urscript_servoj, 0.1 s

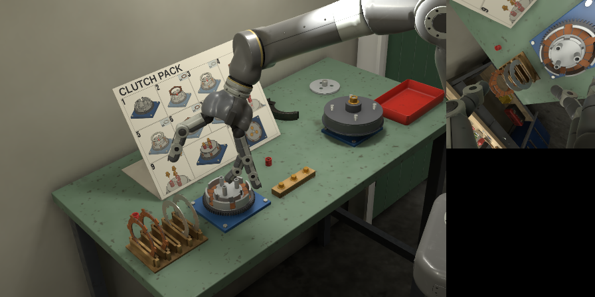R joints -27 14 -27 103 24 61 114, 636 155 159, 29 43 -85, -79 -39 -47, 112, tips 0 -69 176, 30 122 159, 0 66 178, -30 122 159. Torso joints 623. Base. Camera 55 1055 897, 42 -72 -55, -88 -46 -7
servoj([-0.4751, 0.2447, -0.4650, 1.7898, 0.4213, 1.0624, 1.9861])
rq_move(67)
set_thumb([0.000, -0.069, 0.176])
set_index([0.030, 0.122, 0.159])
set_middle([0.000, 0.066, 0.178])
set_ring([-0.030, 0.122, 0.159])
set_torso([0.623])
set_base([0.000, 0.000, 0.0000])

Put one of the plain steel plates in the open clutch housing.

servoj([-0.4850, 0.3055, -0.4825, 1.7417, 0.4720, 1.1340, 2.2078])
set_index([0.030, 0.126, 0.156])
set_middle([0.000, 0.067, 0.178])
set_ring([-0.030, 0.126, 0.156])
set_base([0.000, 0.000, -0.0001])
